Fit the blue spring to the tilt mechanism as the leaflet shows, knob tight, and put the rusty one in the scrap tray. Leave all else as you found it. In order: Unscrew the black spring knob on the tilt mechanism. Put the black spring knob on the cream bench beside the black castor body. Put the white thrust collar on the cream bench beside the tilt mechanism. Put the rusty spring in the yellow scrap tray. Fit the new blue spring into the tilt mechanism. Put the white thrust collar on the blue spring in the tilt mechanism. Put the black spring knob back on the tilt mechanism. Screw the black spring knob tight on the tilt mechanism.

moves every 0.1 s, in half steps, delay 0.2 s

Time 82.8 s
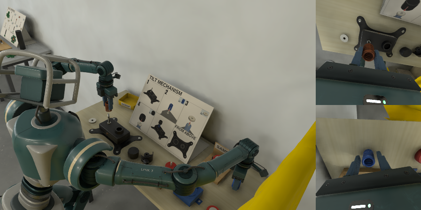C535 R591726424500600500450500413047e526675387 L442692512500600500570500429033e376655544

hold
hold
hold
R500500500500500500460
R500500500500500500460
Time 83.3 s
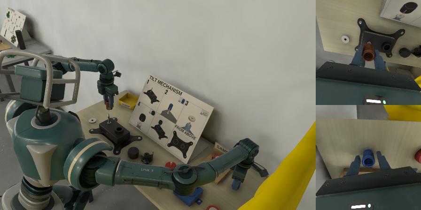C535 R591726425500600500450500413047e526675387 L442691514500600500570500429033e376654544

R500500500500500500460
R500500500500500500467
hold
hold
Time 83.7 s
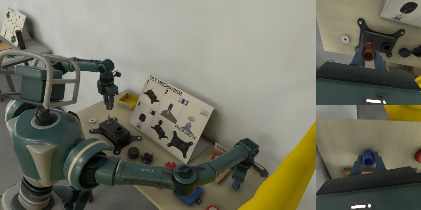C535 R591726425500600500450500413032e526675387 L442691514500600500570500429033e376654544

R500488500 L506504517
R500472500 L514510537e497504501
R497452503 L521518563e497508503
R492444505 L527524581
R486454510 L531528593
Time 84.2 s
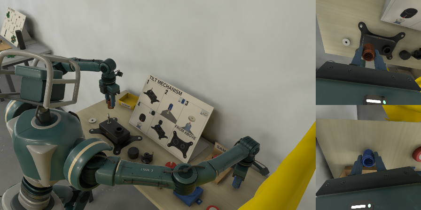C535 R591720425500600500450500413032e526673387 L445693521500600500570500429033e376655545

R484472509 L532528597
R490486505 L534528598
L534528598
R499500502499500502500 L534530598
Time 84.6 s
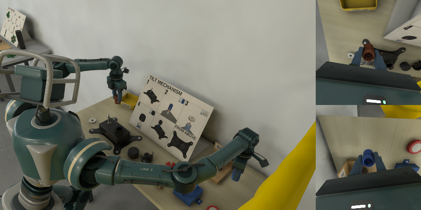C535 R588713426501600500451500413032e525670386 L452699541500600499570500429033e379660545

L534528596e538508489
R500500500 L533528594e551506485
L531524588e556508481
L524520567
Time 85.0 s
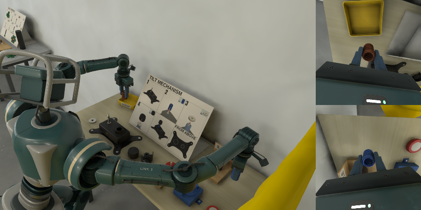C535 R588713426500600500451500413032e526670387 L459705561500600499570499429033e387662543

L515512546
L509504522
L504502508502500501500
L502500501
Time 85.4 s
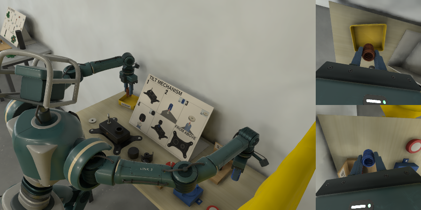C535 R588713426500600500451500413032e526670387 L462708571500600499570499429033e395664539

hold
hold
L500514500
L500532500
L500552500
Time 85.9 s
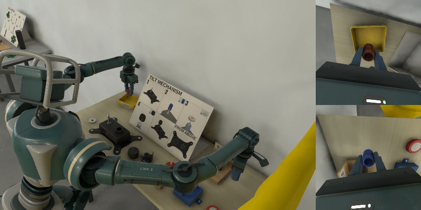C535 R588713426500600500451500413032e525670387 L463708572500600500570500429033e396664539

L500560500
L501556498
L500540500
L500526500
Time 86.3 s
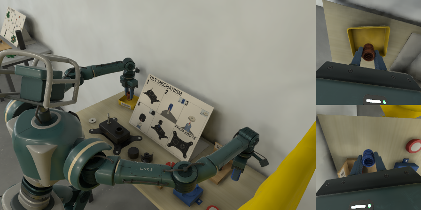C535 R588713426500600500451500413032e526670387 L463717572500600500570500429033e395669540

L498520499
hold
hold
hold
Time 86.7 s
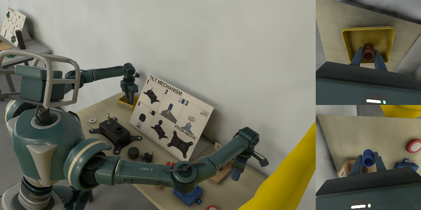C535 R588713426500600500451500413032e526670387 L463724572500600500570500429033e394672541

L500506500500500500518
hold
hold
hold
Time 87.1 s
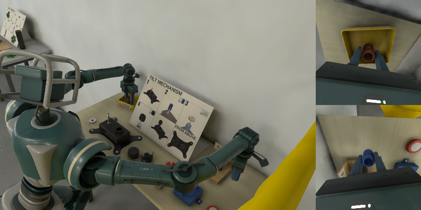C535 R588713426500600500451500413032e526670387 L463725572500600500570500429048e394672541

R497488501 L500488500
R495468502 L500470500
R486442503 L498444499e503466499
R473416505 L496418499
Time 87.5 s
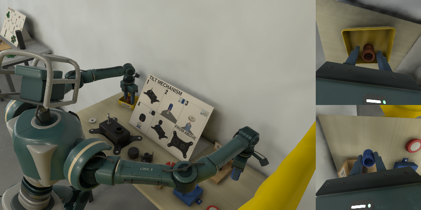C535 R588710426500600500451500413032e525669387 L463722572500600500570500429051e394671541

R450414496 L472418496500500500505
R425432483 L436446489
R404460481 L406476484
R391482495 L395492478
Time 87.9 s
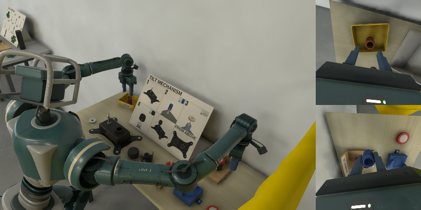C535 R580696426500600500451500413032e525666384 L459708571500600500570500429055e392664541

R389498516501500503500e482506444 L393500477e384500519
R390502536 L391502478e388498509
R395502552 L391500478497500501504
R400502563501500503500 L391500478
